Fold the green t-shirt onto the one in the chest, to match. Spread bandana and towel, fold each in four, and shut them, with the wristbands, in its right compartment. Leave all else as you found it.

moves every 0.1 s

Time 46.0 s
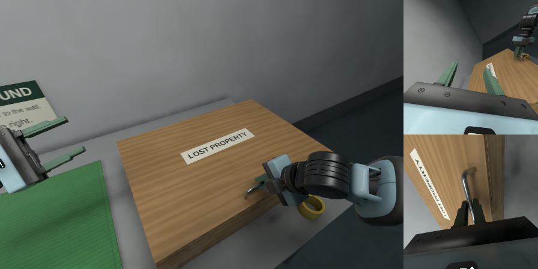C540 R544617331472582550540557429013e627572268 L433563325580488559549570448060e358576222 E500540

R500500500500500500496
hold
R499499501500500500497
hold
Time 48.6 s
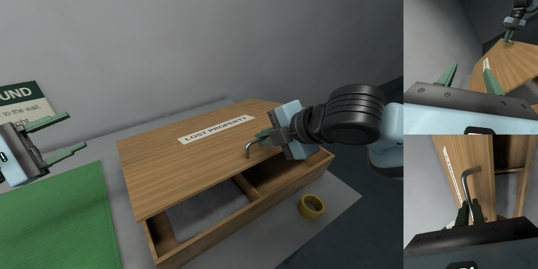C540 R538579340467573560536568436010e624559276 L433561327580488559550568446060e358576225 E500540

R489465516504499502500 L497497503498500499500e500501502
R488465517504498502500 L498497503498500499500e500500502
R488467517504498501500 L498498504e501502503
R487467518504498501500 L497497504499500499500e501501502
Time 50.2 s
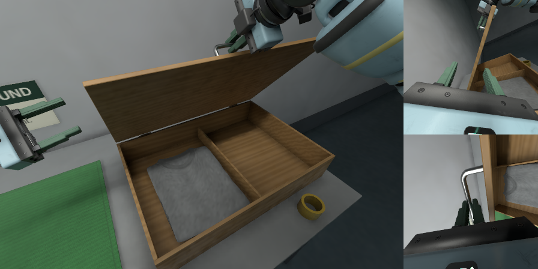C541 R519534375463565567531576443010e592537298 L430556333579489560553561441060e359579229 E500540

hold
hold
R495496497
hold
hold
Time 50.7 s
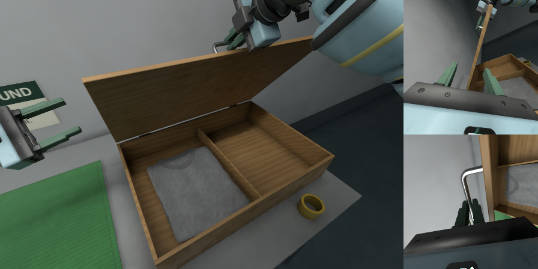C541 R519533376463564567531576444010e591536298 L430556333579489560553561441060e359579230 E500540

L498500499
hold
L498500499
hold
hold
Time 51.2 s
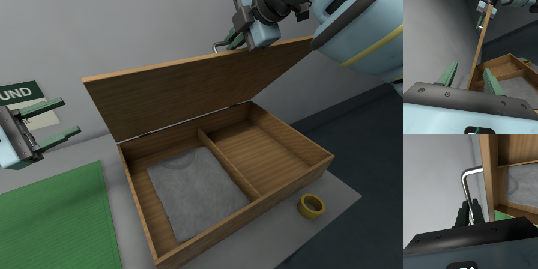C541 R519533376463564567531577444010e591536298 L430556333579489560553561441060e359579229 E500540

L510499506500500500489e503504512
L521498514e505504524
L525497518e504500528
L524498517e504497527
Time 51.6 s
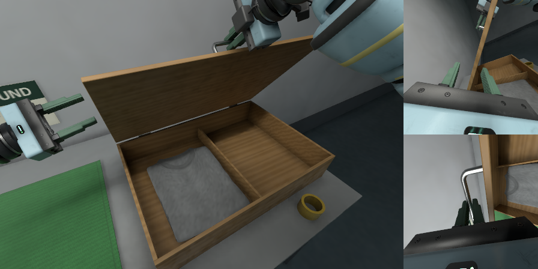C541 R519533375463564567531577444010e591536298 L439555339579489560553561441049e360579237 E500540

L520498514e504497523
L515497512e504497519
L513498511e504497517
L511498510e504497516
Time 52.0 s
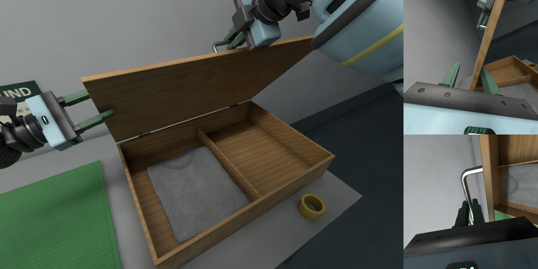C541 R519533375463564567531577444010e591536298 L447554344580489560553561441049e362578247 E500540

L506499506e503498509
Le501499503
hold
hold
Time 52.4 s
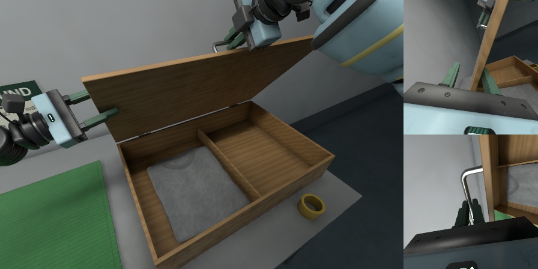C541 R519533376463564567531577444010e591536298 L448554346579489560553561441049e363578249 E500540

L499499499
hold
R494496497501498500514
R494497497
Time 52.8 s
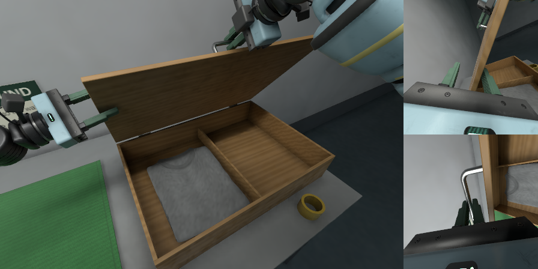C541 R518533375463564567531577444017e591536298 L448554346579489560553561441050e363578249 E500540

R496494493
R504490488
R510484484
R512482482
